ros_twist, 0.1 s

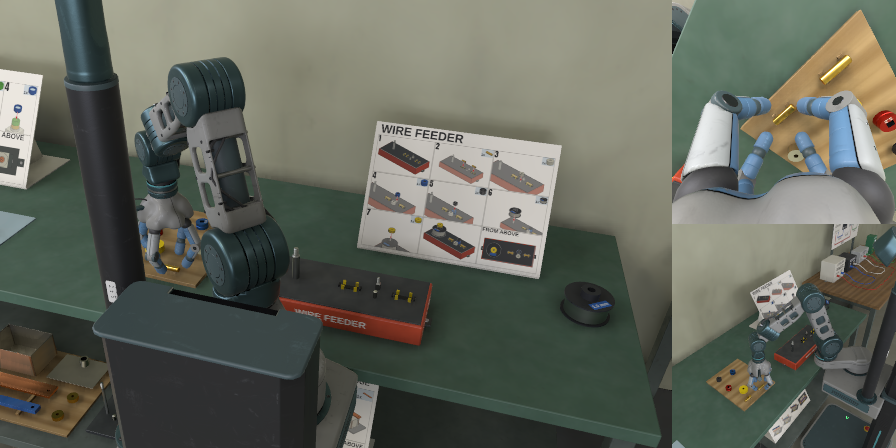R 394 366 42, 0 0 -100, 100 -3 0, 54, tips 0 -36 157, 36 0 157, 0 36 157, -36 0 157. Base. Camera -602 -228 816, 83 19 -52, 25 -97 5

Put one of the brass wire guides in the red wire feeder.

twist: {linear: {x: -0.003, y: 0.000, z: -0.048}, angular: {x: 0.00, y: 0.00, z: 0.00}}
gripper: {position: 0.054}
thumb: {thumb_x: 0.000, thumb_y: 0.000, thumb_z: 0.000}
index: {index_x: 0.000, index_y: 0.000, index_z: 0.000}
middle: {middle_x: 0.000, middle_y: 0.000, middle_z: 0.000}
ring: {ring_x: 0.000, ring_y: 0.000, ring_z: 0.000}
cmd_vel: {linear: {x: 0.000, y: 0.000}, angular: {z: 0.00}}
